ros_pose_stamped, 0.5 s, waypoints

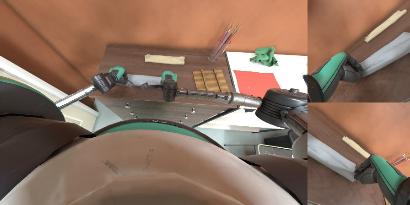R 406 0 210, 20 1 -98, 98 4 20, 0, tips 15 39 125, 21 52 126, 4 50 125, -12 47 122, -28 49 110. L 398 232 210, 19 1 -98, -98 -3 -19, 0, tips 15 -39 124, 22 -53 126, 4 -51 125, -12 -47 122, -27 -49 109. Base. Head 9 66. Camera 72 9 720, 38 6 -92, 15 -99 0
right_pose: {position: {x: 0.4063, y: 0.0004, z: 0.2102}, orientation: {x: 0.690, y: 0.716, z: 0.075, w: 0.069}}
right_gripper: {position: 0.0000}
right_thumb: {thumb_x: 0.0148, thumb_y: 0.0386, thumb_z: 0.1252}
right_index: {index_x: 0.0205, index_y: 0.0515, index_z: 0.1260}
right_middle: {middle_x: 0.0042, middle_y: 0.0503, middle_z: 0.1253}
right_ring: {ring_x: -0.0122, ring_y: 0.0466, ring_z: 0.1217}
right_little: {little_x: -0.0280, little_y: 0.0491, little_z: 0.1095}
left_pose: {position: {x: 0.3977, y: 0.2321, z: 0.2098}, orientation: {x: -0.715, y: 0.693, z: -0.067, w: 0.069}}
left_gripper: {position: 0.0000}
left_thumb: {thumb_x: 0.0154, thumb_y: -0.0389, thumb_z: 0.1244}
left_index: {index_x: 0.0219, index_y: -0.0526, index_z: 0.1263}
left_middle: {middle_x: 0.0042, middle_y: -0.0506, middle_z: 0.1252}
left_ring: {ring_x: -0.0124, ring_y: -0.0469, ring_z: 0.1217}
left_little: {little_x: -0.0275, little_y: -0.0490, little_z: 0.1094}
base: {forward: 0.0000, left: 0.0000, turn_left: 0.000}
head: {pan: 0.150, tilt: 1.148}

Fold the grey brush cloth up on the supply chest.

right_pose: {position: {x: 0.3816, y: -0.0033, z: 0.1852}, orientation: {x: 0.686, y: 0.714, z: 0.100, w: 0.098}}
right_thumb: {thumb_x: 0.0158, thumb_y: 0.0532, thumb_z: 0.1204}
right_index: {index_x: 0.0200, index_y: 0.0445, index_z: 0.1236}
right_middle: {middle_x: 0.0046, middle_y: 0.0480, middle_z: 0.1238}
right_ring: {ring_x: -0.0122, ring_y: 0.0465, ring_z: 0.1217}
right_little: {little_x: -0.0278, little_y: 0.0498, little_z: 0.1095}
left_pose: {position: {x: 0.3722, y: 0.2333, z: 0.1898}, orientation: {x: -0.714, y: 0.687, z: -0.093, w: 0.098}}
left_thumb: {thumb_x: 0.0157, thumb_y: -0.0505, thumb_z: 0.1204}
left_index: {index_x: 0.0200, index_y: -0.0439, index_z: 0.1227}
left_middle: {middle_x: 0.0038, middle_y: -0.0491, middle_z: 0.1240}
left_ring: {ring_x: -0.0124, ring_y: -0.0474, ring_z: 0.1217}
left_little: {little_x: -0.0271, little_y: -0.0493, little_z: 0.1093}
base: {forward: 0.0000, left: -0.0008, turn_left: 0.000}
head: {pan: 0.147, tilt: 1.147}
